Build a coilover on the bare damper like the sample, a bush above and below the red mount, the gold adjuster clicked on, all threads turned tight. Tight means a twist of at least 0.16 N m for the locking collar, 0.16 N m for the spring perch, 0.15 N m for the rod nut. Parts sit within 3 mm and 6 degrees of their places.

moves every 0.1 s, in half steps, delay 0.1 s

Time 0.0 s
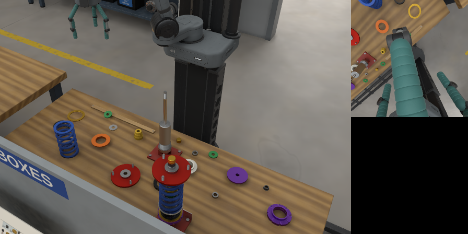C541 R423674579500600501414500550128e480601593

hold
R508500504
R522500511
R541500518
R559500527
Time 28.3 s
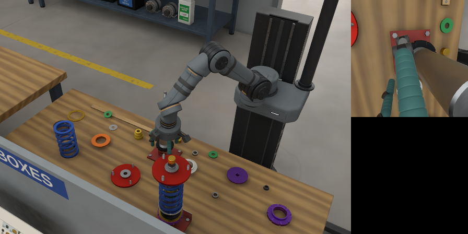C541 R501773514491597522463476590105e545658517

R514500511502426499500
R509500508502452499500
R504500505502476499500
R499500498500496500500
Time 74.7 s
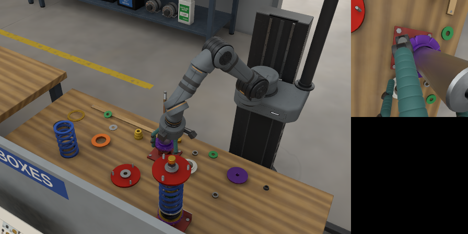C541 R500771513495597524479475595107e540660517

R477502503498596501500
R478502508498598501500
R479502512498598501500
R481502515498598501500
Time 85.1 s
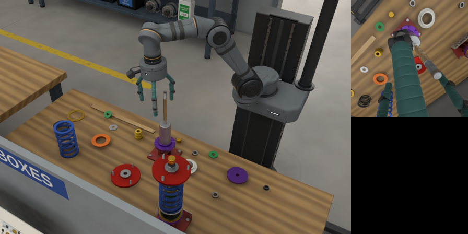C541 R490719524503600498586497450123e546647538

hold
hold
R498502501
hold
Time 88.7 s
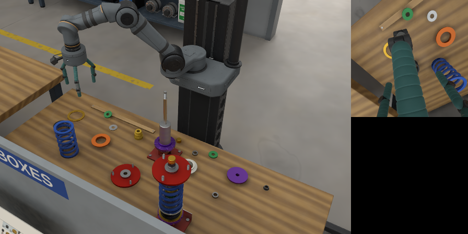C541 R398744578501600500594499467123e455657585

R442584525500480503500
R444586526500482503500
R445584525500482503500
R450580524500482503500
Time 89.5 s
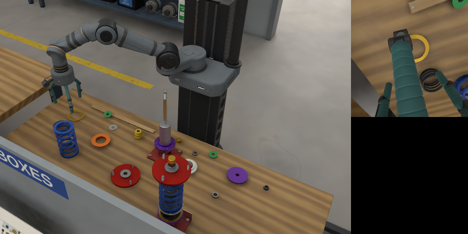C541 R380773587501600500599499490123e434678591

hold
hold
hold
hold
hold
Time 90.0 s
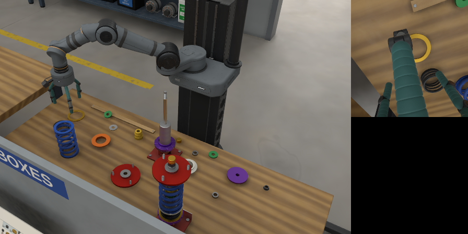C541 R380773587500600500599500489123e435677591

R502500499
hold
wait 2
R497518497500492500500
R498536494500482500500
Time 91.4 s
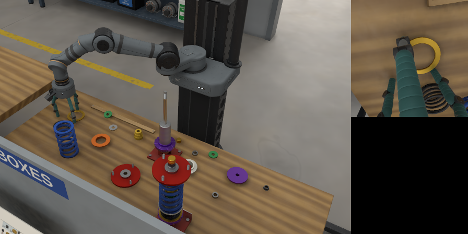C541 R379788585500600500600500507101e431687590

hold
R504478499
R511456494500498500500
R530440483
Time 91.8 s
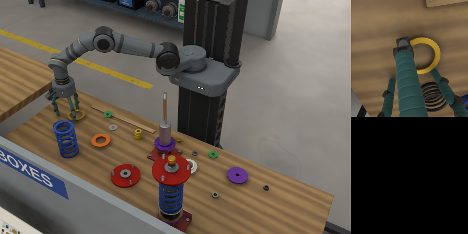C541 R380784584500600500600500508100e432683589

R554438471500498500500
R569434461500496500500
R576434457500496497500
R576432457502496496500
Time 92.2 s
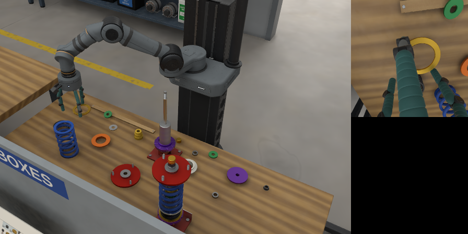C541 R393770577499600500599501510100e445668584

R576432457
R578432456500496497500
R581432456
R579434458502496496500
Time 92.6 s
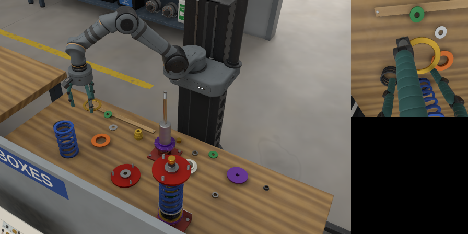C541 R410756568499600500599501513100e462655578

R578434456502496496500
R578434456499496496500
R578432456500496497500
R578432456502496496500
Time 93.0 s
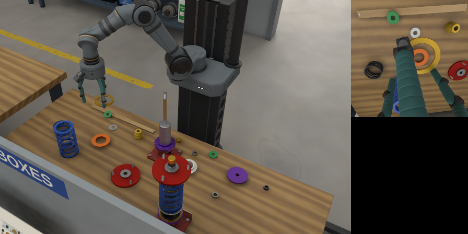C541 R426741559500600500599500516100e479646575

R578432456502496496500
R576434457500496497500
R578432456500496497500
R578430453500496497500
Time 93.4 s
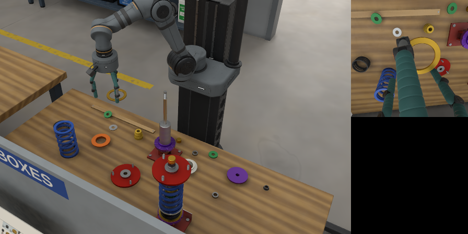C541 R442727550501600500598499518100e494641574

R575430453500496497500
R573432453502496496500
R573430453502496496500
R570430450500494497500
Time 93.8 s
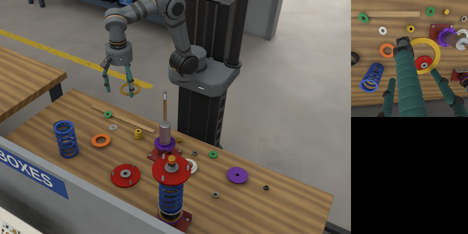C541 R458712540502600501598498521100e504639574

R571430448500494497500
R575438446499494496500
R580450443500492497500
R588462443500492497500
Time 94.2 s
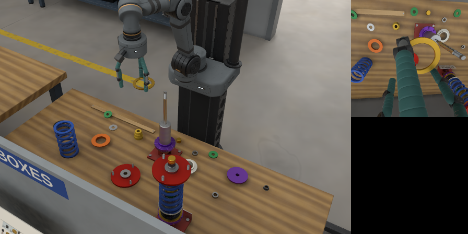C541 R474698528502600501597498526100e510639571

R589472447500492497500
R572486458500492497500
R553502469501494494500
R530534483502496490500
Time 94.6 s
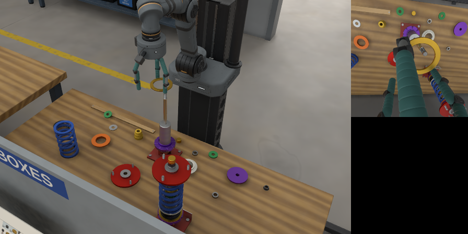C541 R489695519504600502595496531100e515640566

R514564491503498487500
R503590497504500483500
R499604498505500481500
R497608500505500481500
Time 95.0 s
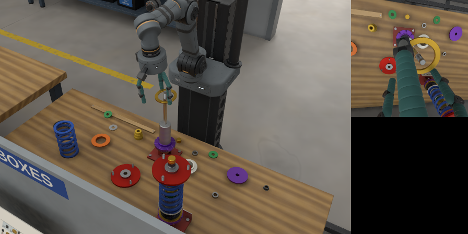C541 R491713518515599506593484532100e513641563

R497602500504500486500
R498586501502500490500
R500562500
R498532501
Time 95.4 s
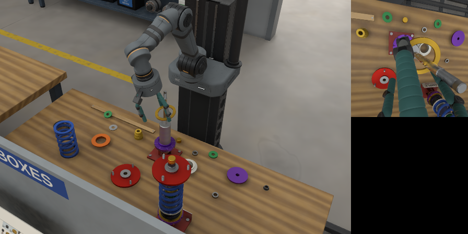C541 R491732518523597509592475531100e508644557

R498510501
hold
hold
hold
R500520500
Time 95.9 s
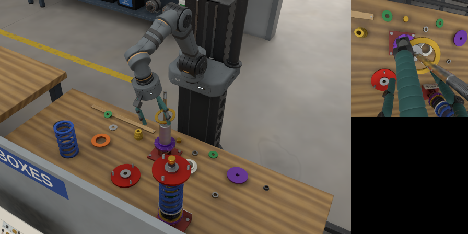C541 R491733518523597508592476531100e508644557

R498542501
R497564500
R499576498
R500580500498502501500
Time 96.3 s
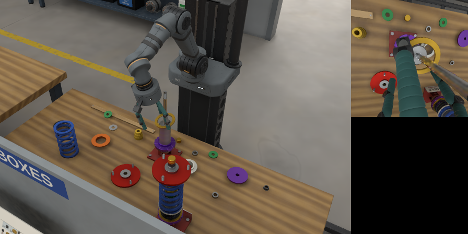C541 R491743518523597508592476531100e506647553

R500580500
R500574500
R500568500
R500550500
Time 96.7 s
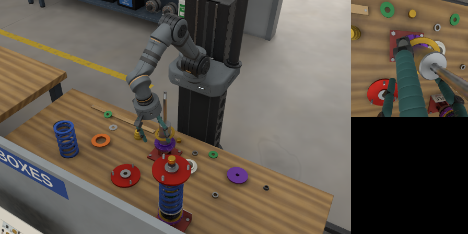C541 R491760518523597508592476531100e503653548

R500536500
R499526498
R498524501
R498514501
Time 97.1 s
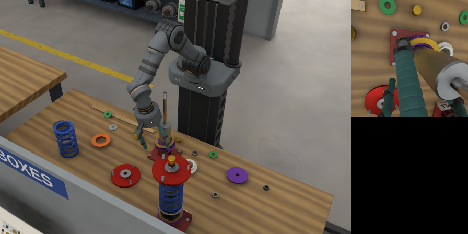C541 R491768518523597507592476531101e501656545

R500506500
hold
hold
R499502498500500500516
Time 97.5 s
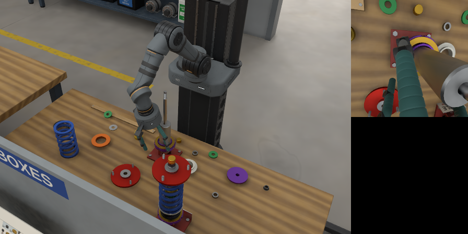C541 R491769518523597507592476531101e501656545

hold
hold
hold
hold
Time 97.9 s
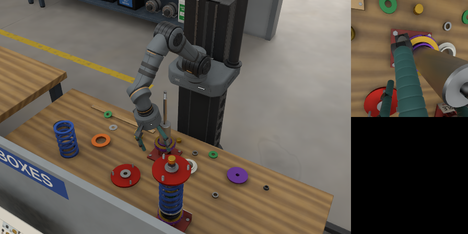C541 R490770518523597508592476531117e500656545

hold
R499488498
R493468498
R475450492
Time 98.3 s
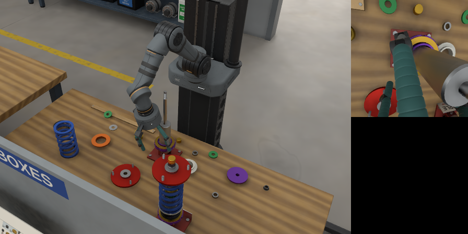C541 R490768518523597507592476531117e501655546

R452438486
R433440483500494500500
R420446488500484500500
R417466504502470499500
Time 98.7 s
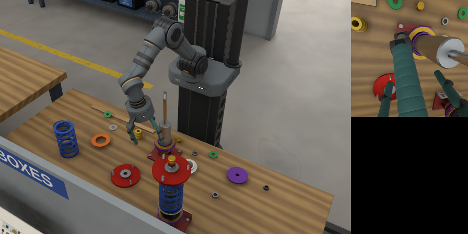C541 R479755515522597508591477534117e495654548

R417488519502458499500
R421506530500450500500
R422512534498446501500
R420514535498444501500
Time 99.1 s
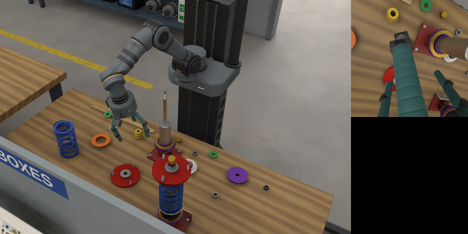C541 R462753519518597515576476561117e484657548

R419514534501444502500
R419512534501446502490
R422512534498446501500
R420512535498444501500
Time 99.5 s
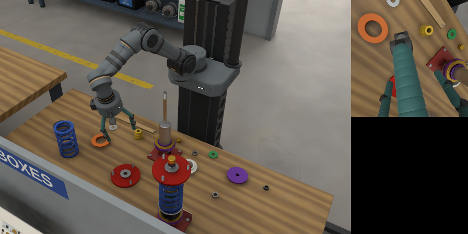C541 R445756527511597521544476586113e475660549

R420512535500444503500
R419512534500446503500
R419512534498444501500
R419512537498444501500
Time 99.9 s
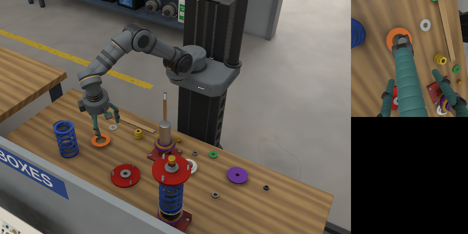C541 R427758534501597523505477597107e467663553

R419512537498446501500
R420512535498446501500
R419512537501444502500
R419512537501444502500
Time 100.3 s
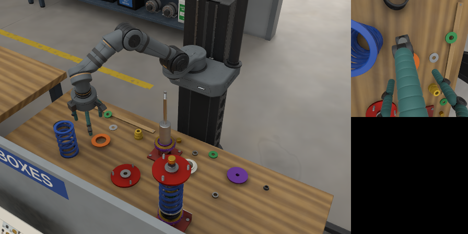C541 R410761542493598521465478591107e459665558

R420510535498446501500
R421510537498446501500
R419510537498446501500
R429510530498452501500
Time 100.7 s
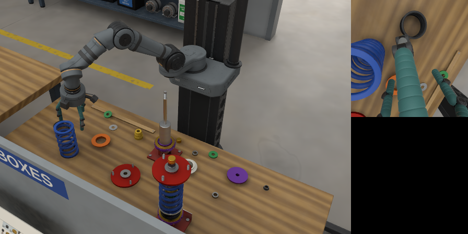C541 R393764550485598516432478569107e450667566

R447508524498464501500
R469504513498478501500
hold
hold
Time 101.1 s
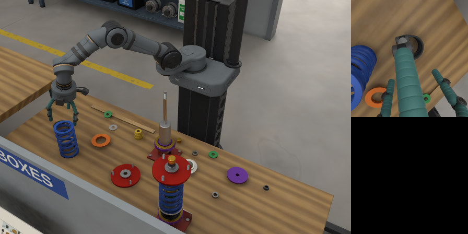C541 R383765554482598511417479552107e445669570

R500500500
hold
R498512501500498500500
R497534500500492500500
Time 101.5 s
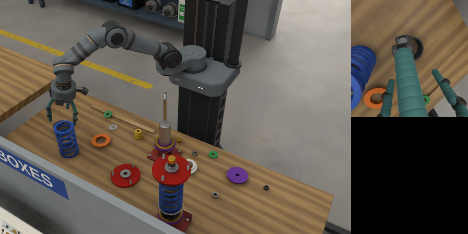C541 R383765554481598511417478552107e445669570

R496554501500490500500
R494564499500490500500
R497562500500492500476
R499550498
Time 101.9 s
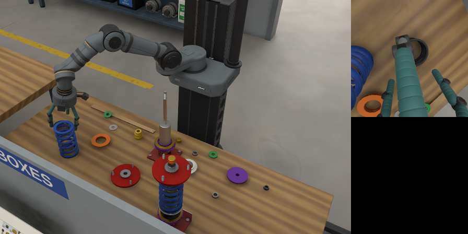C541 R382777554481598510414479546107e442675569

R500534500
hold
R500502500500498500500
hold
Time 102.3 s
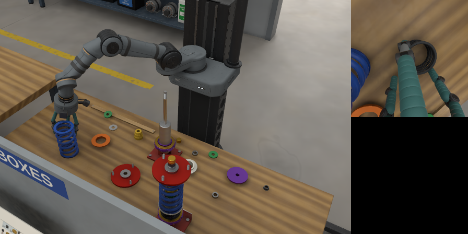C541 R382783554481598510413479545085e441678568

hold
R503476500
R512452498
R533434493
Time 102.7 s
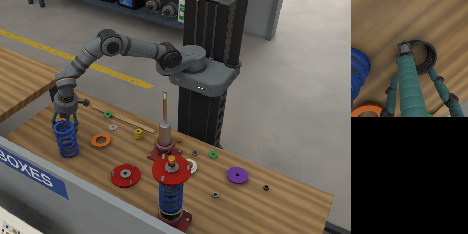C541 R382780554481598510413479544085e442674569

R555432488
R571426485e572432492
R578424484
R581422485
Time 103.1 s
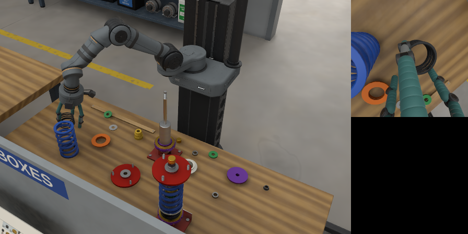C541 R394765552480598509413478544085e456660568

R578424487
R577424486
R578424484
R578422484
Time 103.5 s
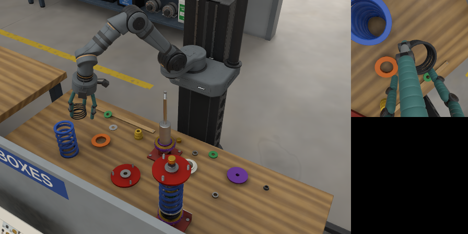C541 R411748548480598509413478544085e473648570

R579424486
R579422486
R578422484
R578424484
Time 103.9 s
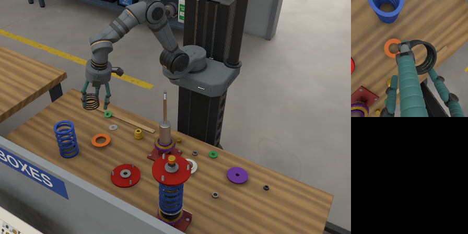C541 R428732545480598509413478544085e489641573

R578426484
R580426483
R581424482
R581428479
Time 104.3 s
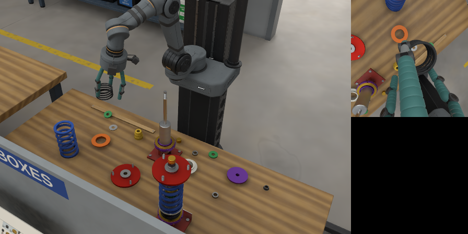C541 R444715542480598509413478545085e502638577

R585432477
R586438472
R589444470
R591450466
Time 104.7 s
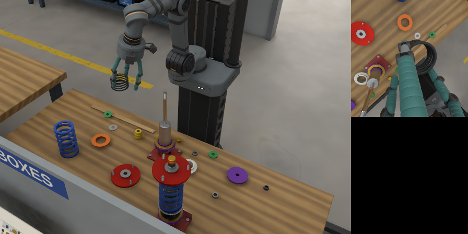C541 R462701536480598509413478545085e511637578

R594456463
R598466458
R597474453
R598478449
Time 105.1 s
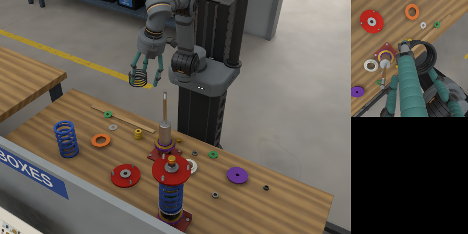C541 R482692528480598510413478545085e518638573

R595482452
R582486461
R563496469
R533526483
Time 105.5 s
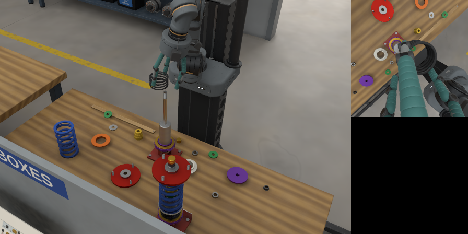C541 R501689519480597510413478545085e524639565

R509560495
R500586500
R500602500
R500606500500500500500
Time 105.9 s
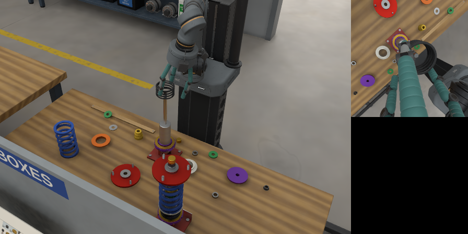C541 R504703517480597511413477544085e526639568

R500602500498500501500
R500584500498500501500
R501562502500500503500
R500534500
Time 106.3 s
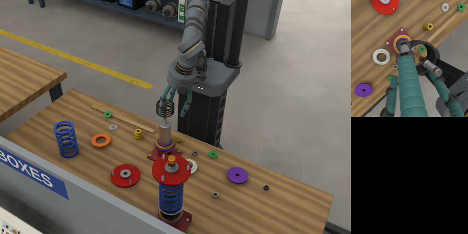C541 R504723517479597511414476544085e527639566

hold
hold
hold
hold
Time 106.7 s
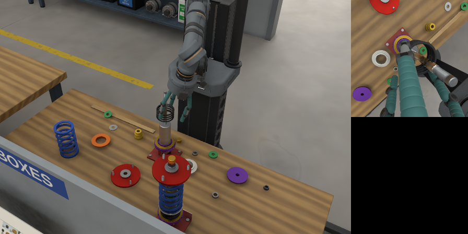C541 R504726517478597511414476544085e527639566

R500520500
R500542500
R500560500
R500572500
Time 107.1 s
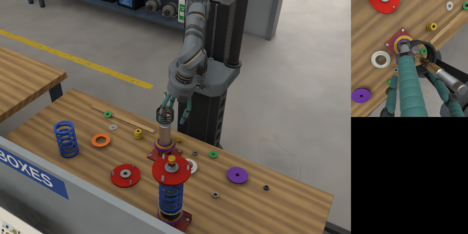C541 R504732517478597511414476544085e527640563

R500576500
R500576500
R500572500
R500562500
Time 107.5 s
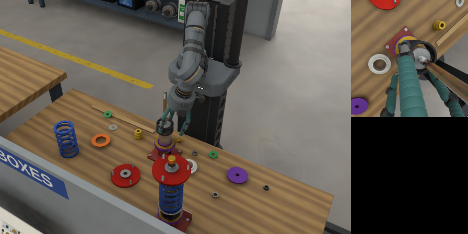C541 R504749517478597511414475544085e526643555

R500546500
R502532499
R501526502
R500522500
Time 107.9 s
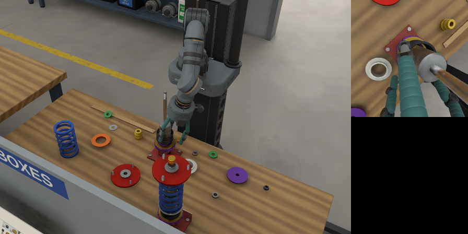C541 R504759517478597511414476544085e526645550

R500512500
hold
hold
R500500500
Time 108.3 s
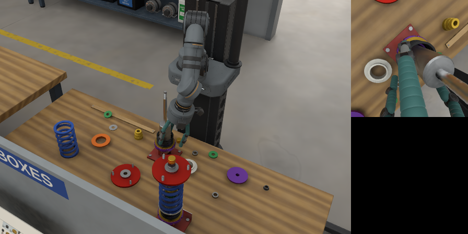C541 R504761517478597511414476544085e526646549

R500500500
hold
R500498500500500500516
hold
